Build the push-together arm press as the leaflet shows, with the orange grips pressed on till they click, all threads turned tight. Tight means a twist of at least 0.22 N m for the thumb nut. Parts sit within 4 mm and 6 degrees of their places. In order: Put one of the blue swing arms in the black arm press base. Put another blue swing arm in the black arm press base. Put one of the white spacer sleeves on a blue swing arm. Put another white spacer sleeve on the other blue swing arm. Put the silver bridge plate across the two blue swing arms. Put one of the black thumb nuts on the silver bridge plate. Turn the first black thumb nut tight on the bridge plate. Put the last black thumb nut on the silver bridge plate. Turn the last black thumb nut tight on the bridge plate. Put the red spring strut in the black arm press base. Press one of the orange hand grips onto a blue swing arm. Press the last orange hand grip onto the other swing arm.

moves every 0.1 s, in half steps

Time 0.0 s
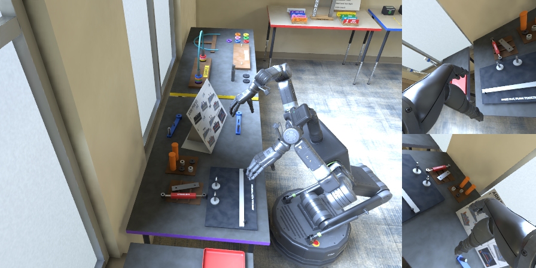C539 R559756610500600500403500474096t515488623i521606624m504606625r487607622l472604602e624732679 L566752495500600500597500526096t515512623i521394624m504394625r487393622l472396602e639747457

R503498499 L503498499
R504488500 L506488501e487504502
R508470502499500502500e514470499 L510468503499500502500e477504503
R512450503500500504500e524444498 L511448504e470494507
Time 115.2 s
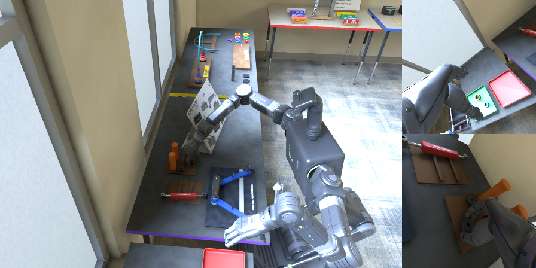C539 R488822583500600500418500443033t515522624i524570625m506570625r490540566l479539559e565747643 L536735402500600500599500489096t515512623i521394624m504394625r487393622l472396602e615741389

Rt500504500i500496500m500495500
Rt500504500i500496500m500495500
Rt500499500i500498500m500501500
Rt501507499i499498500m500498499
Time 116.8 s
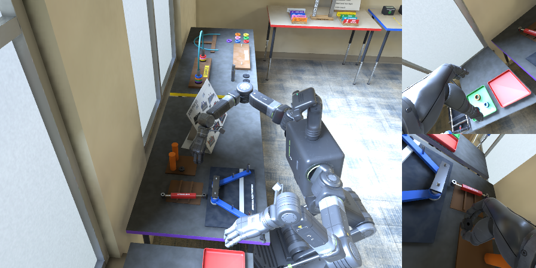C539 R501802564500600500463500407026t515525624i524567626m506567625r490541557l478541552e564743642 L536735402500600500599500489096t515512623i521394624m504394625r487393622l472396602e614741389

R557464420500430500500
R559466421500430500500r500501499l500501499
R558468423498430499500
R555472424498432499500e452494443
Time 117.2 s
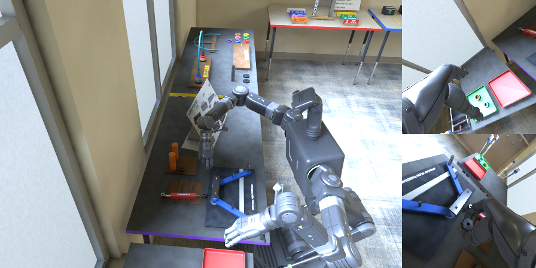C539 R512796549499600500509500400026t515525624i524567626m506567625r490542556l478542551e557743634 L536735401500600500599500489096t515512623i521394624m504394625r487393622l472396602e614741389

R549482431500438500500
R541498443500448500500
R532518459500462500500
R522536476500478500500
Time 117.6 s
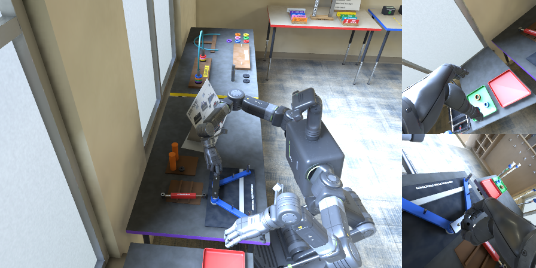C539 R520797538499600500540500408026t515525624i524567626m506567625r490542556l478542551e549743624 L536735401500600500599500489096t515512623i521394624m504394625r487393622l472396602e614741389

R511536490500490500500
hold
R502504501
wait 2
R501498503
Rt500518495r499501500
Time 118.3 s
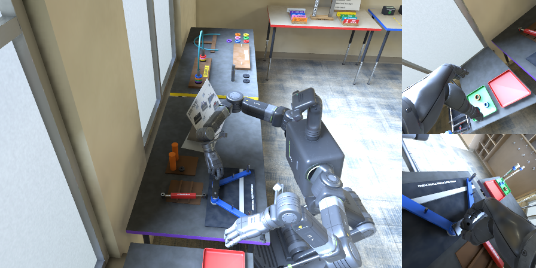C539 R520801537499600500542500409026t515525624i524567626m506567625r490542556l478542551e548746623 L537735401500600500599500489096t515512623i521394624m504394625r487393622l472396602e614741389

R500498504
hold
hold
hold
R505502503
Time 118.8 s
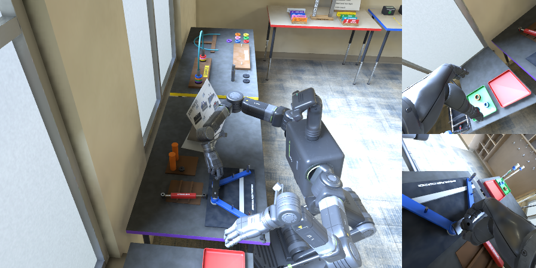C539 R520801538500600500542500409026t514525624i524567626m506567625r489543556l478542551e548746623 L536735401500600500599500489096t515512623i521394624m504394625r487393622l472396602e614741389

R508506502
R506512501
R504512500
R502514501
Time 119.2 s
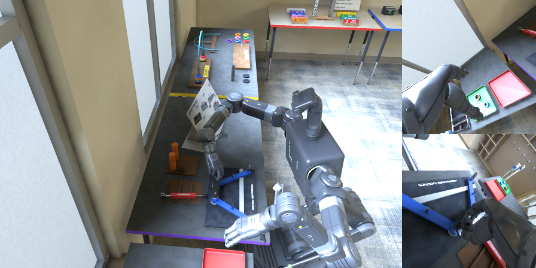C539 R521803538500600500542500409026t514525624i524567626m506567625r489543556l478542551e549747623 L537735401500600500599500489096t515512623i521394624m504394625r487393622l472396602e614741389

R502514501
hold
hold
hold
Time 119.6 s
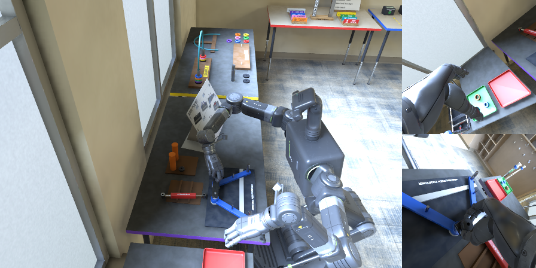C539 R521805537500600500542500409026t514525624i524567626m506567625r489543556l478542551e548748623 L536735401500600500599500489096t515512623i521394624m504394625r487393622l472396602e614741389

R502498504500514500500
R502498504500530500500e512486519
R501498503500558500500
R501500503500580500500t503518496i498491497
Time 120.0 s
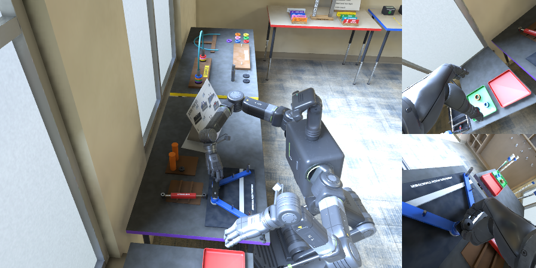C539 R521805538500600500525500403026t513525624i524566626m506567625r489543556l478542551e551746626 L536735401500600500599500489096t515512623i521394624m504394625r487393622l472396602e614741389

R501498503500586500500e529456536
R501500503500580500500e520440517
R501498503500566500500
R501498503500540500500
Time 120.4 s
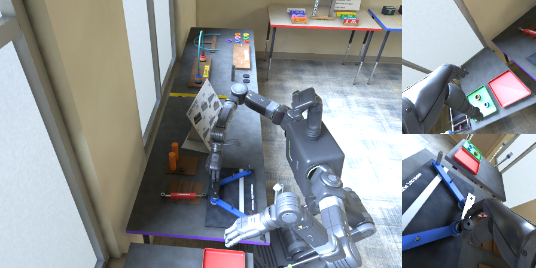C539 R521805537500600500472500404027t514525624i523567625m506567625r489543556l478542551e555737631 L537735401500600500599500489096t515512623i521394624m504394625r487393622l472396602e614741389

hold
hold
hold
Rt503515496i499492498m500492497
R502498504500498500500t501506499i500496499m500497499
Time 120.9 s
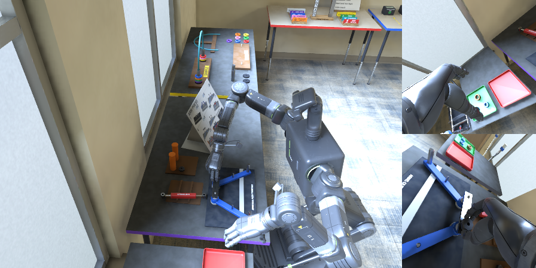C539 R521805537500600500466500406027t514525624i523567625m506567625r489543556l478542551e555735631 L536735401500600500599500489096t515512623i521394624m504394625r487393622l472396602e614741389

R501498503t500499500i500501500m500501500
R501498503500496500500
R501498503499486502500t500498500i499501500m500501500
R501498503499472502500t500498500i500502500m500502500
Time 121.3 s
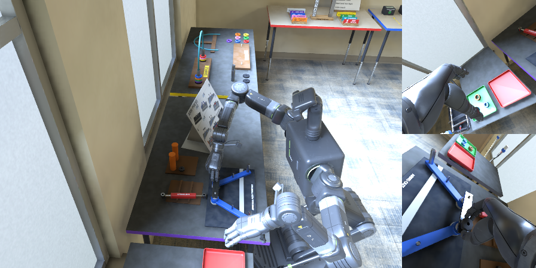C539 R521805538500600500470500405031t514524625i523569625m506569626r489543556l478542551e555736631 L537735401500600500599500489096t515512623i521394624m504394625r487393622l472396602e614741389

R500498500500450500500t500495500i500504500m500504500e489548496
R500498500500428500500t500494500i500507500m500506500r500500503l500499501e480578486
R502498501498426499500t500496500i500505500r500499504l501498505e478582478
R503496502498452499500i500502500r501498507l501498504
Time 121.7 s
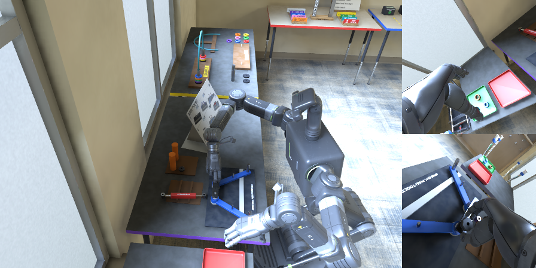C539 R521805538500600500509500400042t514518625i523576626m506575626r489543558l478541552e552748629 L536735401500600500599500489096t515512623i521394624m504394625r487393622l472396602e614741389

Rt501500500r500499504l501499506
Rr500500503
Rr500500502l500500504
Rr500500502l500500502
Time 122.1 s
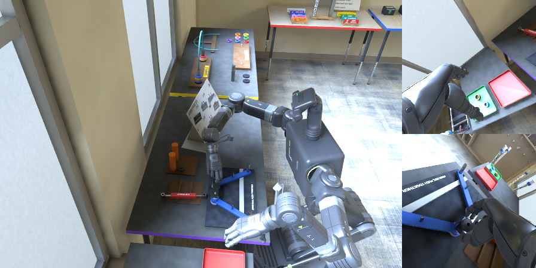C539 R521804538500600500518500402042t515518625i523576626m506576626r490541564l478539558e552750628 L537735401500600500599500489096t515512623i521394624m504394625r487393622l472396602e614741389

R513500487
R530500466r500499501
R534498455r500499501
R523498453
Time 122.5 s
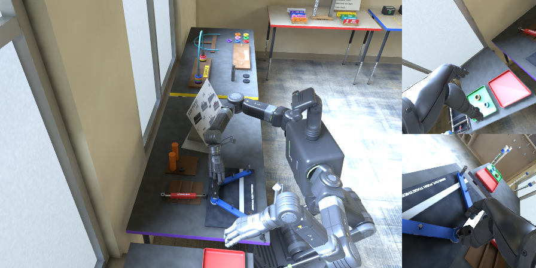C539 R525805533500600500517500402051t515510625i523576626m506576626r490541565l478539559e550750626 L536735402500600500599500488096t515512623i521394624m504394625r487393622l472396602e614741389

R501498459499500502500t500510499
R482498464t496514499
R463498480t492514499
R455498501t489509499
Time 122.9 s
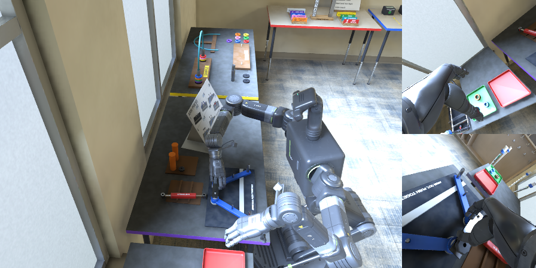C539 R524804526500600500517500401037t523523624i523576626m506576626r490540566l478539559e547750620 L537735401499600500599501489096t515512623i521394624m504394625r487393622l472396602e614741389

R462502524t488501500
R478502540t491495500
R501502545t494491501
R523502540t499488502e520496533
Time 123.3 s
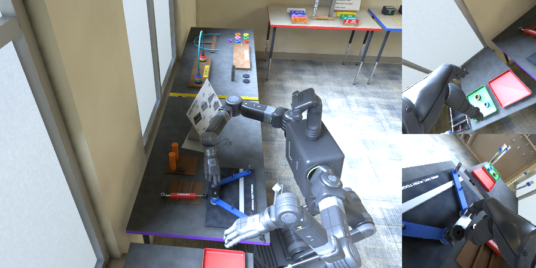C539 R518804531500600500517500402032t507529622i523576626m506576626r490540566l478539559e548751622 L536735401500600500599500489096t515512623i521394624m504394625r487393622l472396602e614741389

R538502523t504487502e515492525
R545500504t509490502
R539500482t514496502
R525500466t516504501
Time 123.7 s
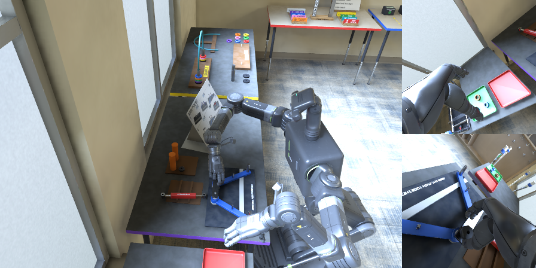C539 R524805533499600500518500402053t504507624i523576626m506576626r490540566l478539559e550750626 L536735402500600500599500488096t515512623i521394624m504394625r487393622l472396602e614741390

R505500461t513512501
R485500463t507518500
R467498480t499520499
R457498497t492518499
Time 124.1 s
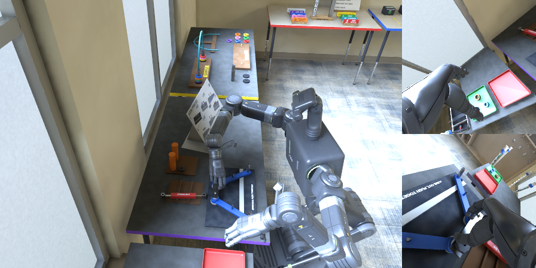C539 R524805526500600500517500401043t529517624i523576626m506576626r490540566l478539559e547750620 L537735401499600500599501489096t515512623i521394624m504394625r487393622l472396602e614741390

R462500521t489509499
R476502539t488500501
R496502556t489492502e522500537
R514504567t491484503e531496549
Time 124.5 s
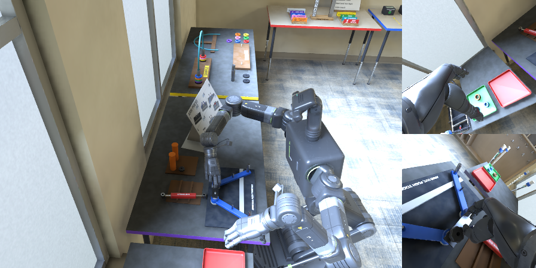C539 R519804530500600499517500402021t515540620i523576626m506576626r490540566l478539559e548751622 L536735401500600500599500489096t515512623i521394624m504394625r487393622l472396602e614741389

R519506558t496477505
R517508538t503471506
Rt509475504
Rt507493501
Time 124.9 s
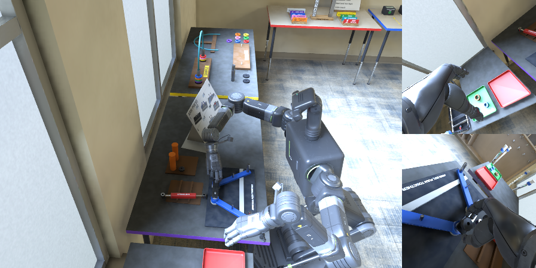C539 R521805538500600500517500402046t511514625i523576626m506576626r490540566l478539559e552751628 L536735402500600500599500488096t515512623i521394624m504394625r487393622l472396602e614741390

Rt504503500
R502498501t503506500
Rt501502500i500503500m500503500
Rt501496500i500507500m500507500
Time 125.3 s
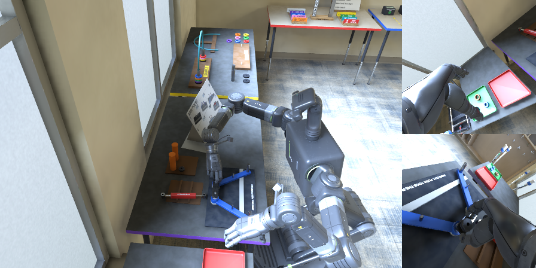C539 R521805538500600500518500402045t515516625i523576626m506576626r490540566l478539559e552751628 L536735401500600500599500489096t515512623i521394624m504394625r487393622l472396602e614741389

Rt500495500
hold
hold
hold
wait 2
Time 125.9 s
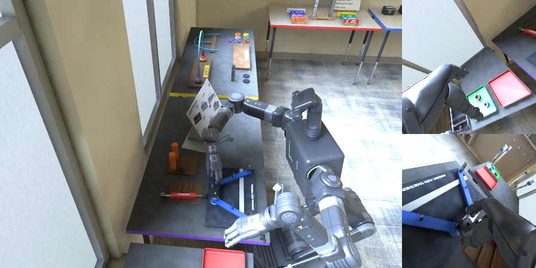C539 R521805538500600500517500402056t515512625i523582626m506583626r490540566l478539559e552751628 L536735401500600500599500489096t515512623i521394624m504394625r487393622l472396602e614741389

R518498483t500506500i500496500m500495500
R533500464i500495500
R533500452t500506500i500495500m500495500
R520498456t501503500i501500500m500499500
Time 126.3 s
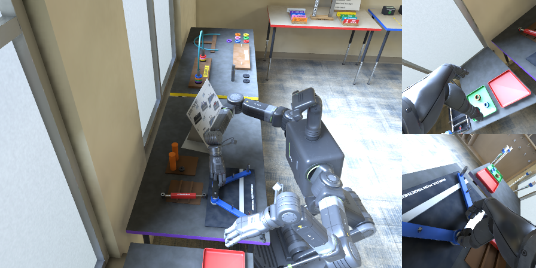C539 R526805532500600501517501401054t518508625i523578626m506577626r490540566l478539559e550750626 L536735402500600500599500488096t515512623i521394624m504394625r487393622l472396602e614741389

R497498458t500512499i500499500m500498499l501500499
R477498468t497520497i500496499m500496498r500500497l501500498
R463498484t495525496i499492499m500493498l501500497
R455498505t491520497i499492499m500492499r500500497
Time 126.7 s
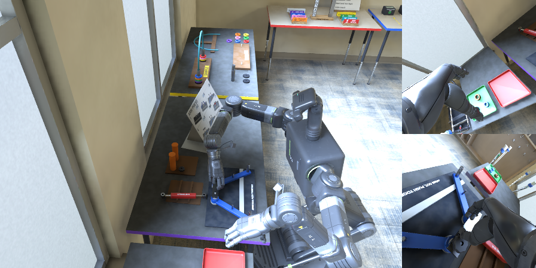C539 R522805526500600500517500401027t519530622i523572625m506572624r490540563l479539557e547751620 L537735401500600500599500489096t515512623i521394624m504394625r487393622l472396602e614741389

R457500532t493491502i500502501m500502502r500500502l500500502e502502504
R467500550t496484503m500505502r500500502l500500502e513500522
R499498560t497481503m500505501r500500502e522498537
R530500555t500484502r500500502l500500501e529500545
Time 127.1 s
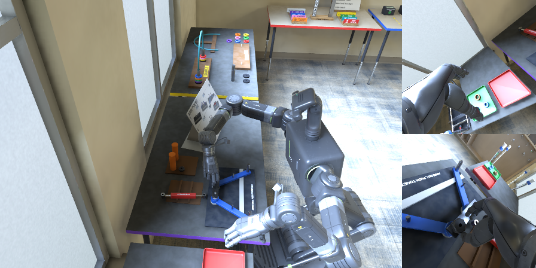C539 R518805535500600500517500402042t514518624i523575626m506575625r490540565l479539559e549751623 L536735401500600500599500489096t515512623i521394624m504394625r487393622l472396602e614741389

R533498534t501495501
R518498513t501501500r500500501
Rt501504500
Rt501503499
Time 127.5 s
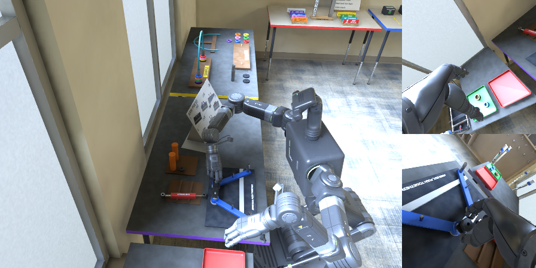C539 R521805538500600500517500402043t515517625i523576626m506575625r490540566l479539559e552751628 L536735401500600500599500489096t515512623i521394624m504394625r487393622l472396602e614741389

hold
Rt500506500i500494500m500495500
Rt500505500
R502498501500502500500i500494500m500495500
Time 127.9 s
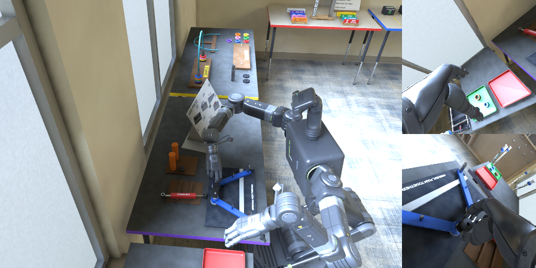C539 R521805538500600500517500402033t515522624i523570626m506571625r490540566l479539559e552751628 L537735401500600500599500489096t515512623i521394624m504394625r487393622l472396602e614741389

Rt500504500i500493500m500495500
Rt500504500i500493500m500495500
Rt500504500i500498499m500495500
R502500504500508500500t500502500i500496499m500499500
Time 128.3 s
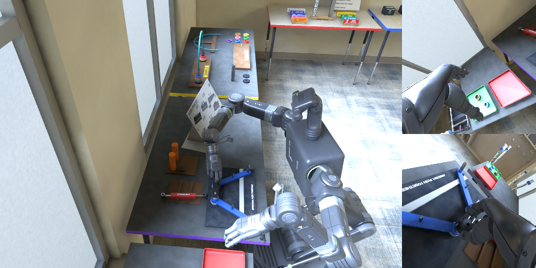C539 R521805537500600500516500401028t515524625i524568626m506567626r490540566l479539559e552751628 L537735401500600500599500489096t515512623i521394624m504394625r487393622l472396602e614741389

R502500504500518500500t501513497i499491498m500495498r500500498l500500499
R501500503500538500500t502524492i498485496m500490495r500500497l501500497e511482516
R501500503500560500500t504530489i497482494m499486494r500500497
R501498503500576500500t504526491i498484495m499488495r500500497l501501497e516458519
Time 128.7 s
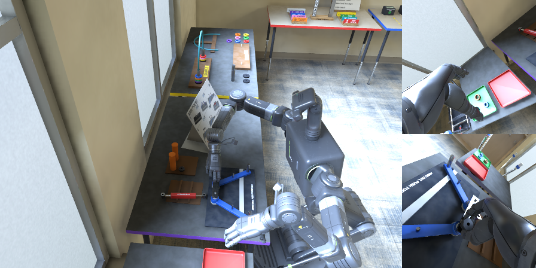C539 R521806537500600501487501401025t515526624i524566626m506566625r490540563l479539557e554748631 L537735401500600500599500489096t515512623i521394624m504394625r487393622l472396602e614741389

R501498503499580502500t503521494i498487496m500490497r500500497
R501498503500578500500i498486496r500500497l500500498e505462503
R502498504500578500500r500500497l500500498
R502500504500582500500t503523492i497485495m499489495l500500498
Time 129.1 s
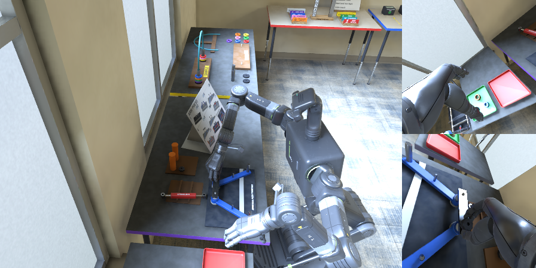C539 R521805538500600501440500420025t515526624i525566626m507567625r490540560l479540554e555741632 L536735401500600500599500489096t515512623i521394624m504394625r487393622l472396602e614741389

R501500503500590500500t504526491i496484495m499487495r500501497l500501498
R501498503500598500500t504529489i496482494m499485494l500501498e467506454
R501498503500606500500
R502498501500614500500t503524492i498484495m500489496r500501499l500501498e446504411
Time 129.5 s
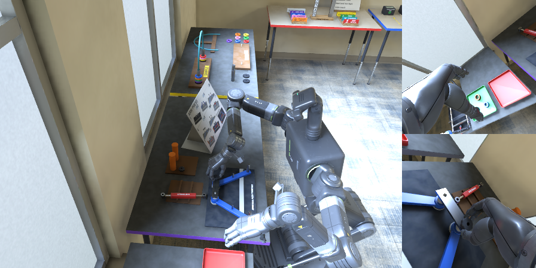C539 R521805538500600500406500465025t516526624i524566626m506566625r490541557l478541552e550743625 L537735401500600500599500489096t515512623i521394624m504394625r487393622l472396602e614741389

R502498501500616500500
R501498503500616500500t503522493i498485495m500490496r499501499e451506391
R502498501500616500500t503526492i497484495m500489496r499501499e460484387
R503498502503600499500t504529490i497483495m499488495r499501499e473460402
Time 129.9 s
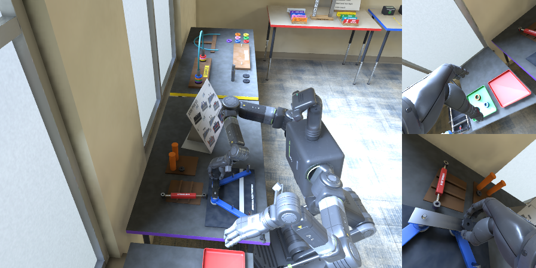C539 R521805537500600499413500548025t514525624i525565626m506566625r490542556l478542550e541743606 L536735401500600500599500489096t515512623i521394624m504394625r487393622l472396602e614741389

R503498502503560499500t505531489i497483494m499487494
R502498504501524498500t505529490m499487495r500501500
R502498504t506529490
Rt507530489i496483494m500486494
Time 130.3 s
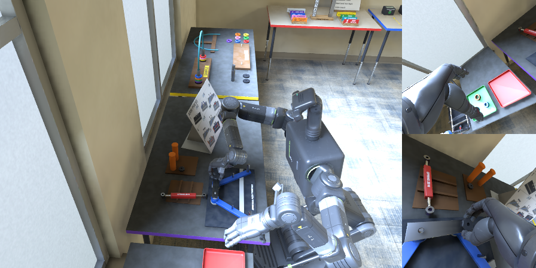C539 R521805537500600500422500563025t514525624i525565626m506566625r490543556l478542550e539739598 L536735401500600500599500489096t515512623i521394624m504394625r487393622l472396602e614741389

Rm500487494e500492496
R503498502500510500500e499484490
R503498502500522500500e498474476
R503498502500544500500e498462457
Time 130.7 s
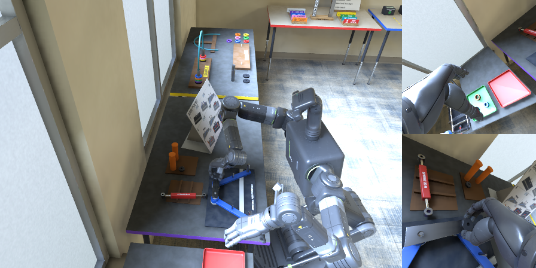C539 R521806537500600500428500570025t514526624i524565626m506566625r490543556l478542550e539737596 L536735401500600500599500489096t515512623i521394624m504394625r487393622l472396602e614741389

R502498501500566500500e499454439
R502498501500580500500e498470441
R503498502500582500500e498488450
R502498504500560500500t510530489
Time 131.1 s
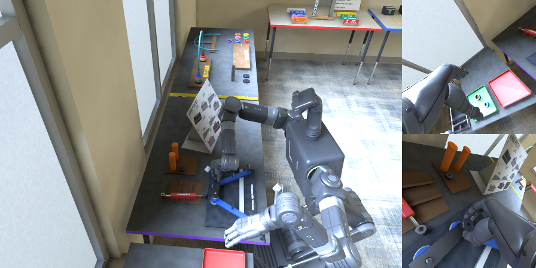C539 R521806537499600500470500596025t510526624i524565626m507567625r490543556l478542550e539731586 L536735401500600500599500489096t515512623i521394624m504394625r487393622l472396602e614741389

hold
Rt514530489m499485494
R505496503498502499500
hold
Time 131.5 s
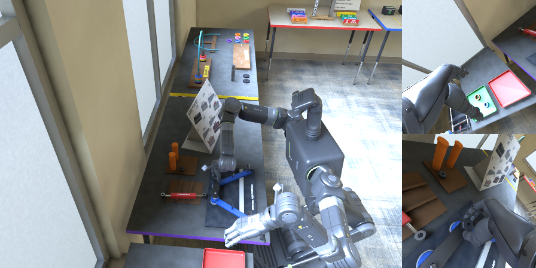C539 R521805537500600500477500597025t510526624i524565626m507567625r490543556l478542550e539731584 L536735401500600500599500489096t515512623i521394624m504394625r487393622l472396602e614741389

Rt515531489
R503498502500506500500
R503498502500516500500e500496488
R503498502500528500500t515531488e502486480
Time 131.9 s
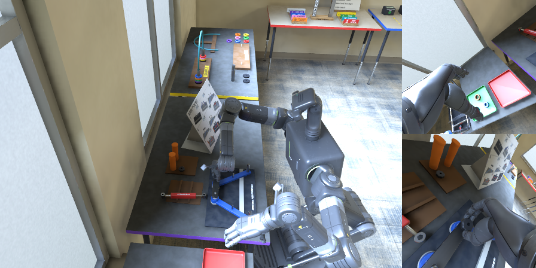C539 R521806538499600500483500599025t511526624i524565626m507567625r490543556l478542550e539731584 L536735401500600500599500489096t515512623i521394624m504394625r487393622l472396602e614741389

R503498502501536498500e506476475
R503498502498536499500t516532488e513454463
R503496502498524499500
Rt517532488i496482494e508476484
